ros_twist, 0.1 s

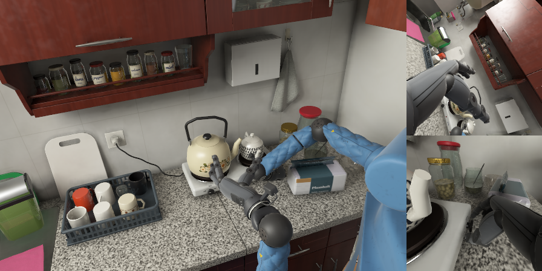R 486 -504 43, 29 -50 -82, -79 -61 10, 24, tips 17 18 123, 26 74 125, 6 44 75, -13 40 66. L 459 -2 470, 27 -95 17, -96 -25 11, 96, tips 17 13 122, 29 -106 123, 6 -107 125, -18 -107 121. Camera 203 601 950, 43 -74 -51, -88 -46 -8

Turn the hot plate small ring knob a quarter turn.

right_twist: {linear: {x: 0.000, y: 0.000, z: 0.000}, angular: {x: -0.50, y: 0.45, z: 0.00}}
right_gripper: {position: 0.025}
right_thumb: {thumb_x: 0.000, thumb_y: 0.000, thumb_z: 0.000}
right_index: {index_x: 0.000, index_y: 0.000, index_z: 0.000}
right_middle: {middle_x: 0.000, middle_y: 0.000, middle_z: 0.000}
right_ring: {ring_x: 0.000, ring_y: 0.000, ring_z: 0.000}
left_twist: {linear: {x: 0.000, y: 0.000, z: 0.000}, angular: {x: 0.00, y: 0.00, z: 0.00}}
left_gripper: {position: 0.096}
left_thumb: {thumb_x: 0.000, thumb_y: 0.000, thumb_z: 0.000}
left_index: {index_x: 0.000, index_y: 0.000, index_z: 0.000}
left_middle: {middle_x: 0.000, middle_y: 0.000, middle_z: 0.000}
left_ring: {ring_x: 0.000, ring_y: 0.000, ring_z: 0.000}
